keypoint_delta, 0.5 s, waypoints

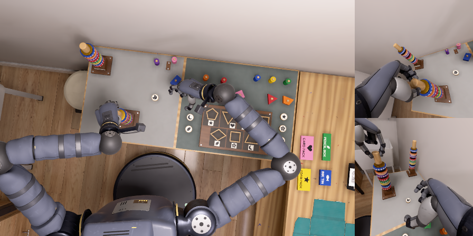R 7 1204 153, -36 87 -35, -69 0 72, 45, tips 14 5 121, 15 89 123, 7 43 74, -10 40 66, -21 39 59. L -222 1154 95, 0 100 0, 31 0 -95, 20, tips 16 -30 124, 23 -65 125, 5 -64 125, -10 -40 62, -21 -40 56. Base. Camera 1458, 0 100 7, 100 0 0

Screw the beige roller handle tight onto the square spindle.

R500500500t500500500m500500500r500500500l500500500 L500500500472500518526500482t500477492i499511497m500512495r500499495l500499497 B500500500
